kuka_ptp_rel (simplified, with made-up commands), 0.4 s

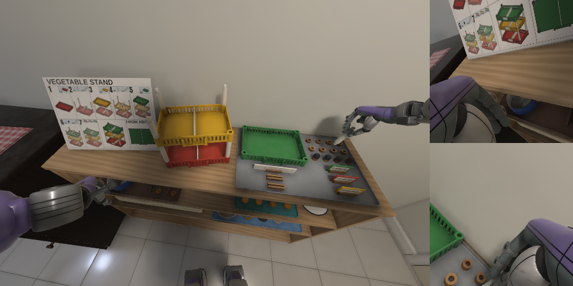R joints 72 90 -73 87 99 -37 -11, 445 -524 151, 6 3 -100, 100 5 6, 6, tips 16 35 124, 24 52 125, 5 60 126, -10 42 56. L joints 74 84 -104 137 17 -76 114, 305 345 42, 0 0 -100, -77 -64 0, 26, tips 15 -26 124, 24 -67 125, 6 -67 126, -10 -40 66. Torso joints 517. Base. Head -4 50. Camera 107 -6 529, 64 -5 -76, -7 -100 0

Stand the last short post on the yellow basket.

R: PTP_REL {A1 0.16, A2 2.08, A3 2.88, A4 14.11, A5 -0.61, A6 0.70, A7 0.46}
R: GRIP(0.0)
L: GRIP(26.0)
